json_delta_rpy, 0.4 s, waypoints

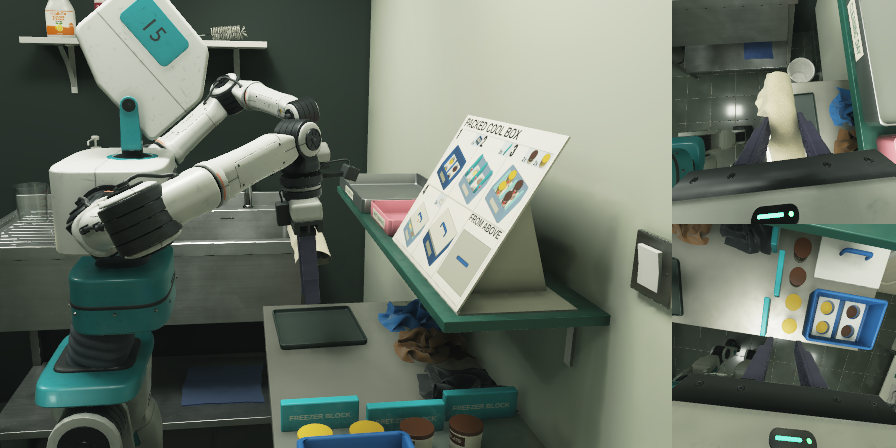R 399 -335 307, 9 0 -100, 0 -100 0, 40. L 434 186 343, 3 42 -91, 100 6 6, 48. Base. Camera 280 -1344 673, 15 96 -24, 99 -15 1

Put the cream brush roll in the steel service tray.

{"right": {"position": {"x": 0.0, "y": 0.0, "z": 0.1}}, "left": {"position": {"x": 15.5, "y": 55.6, "z": 29.8}, "rotation": {"roll": 0.3, "pitch": -1.6, "yaw": -1.8}, "grip": 0.32}}
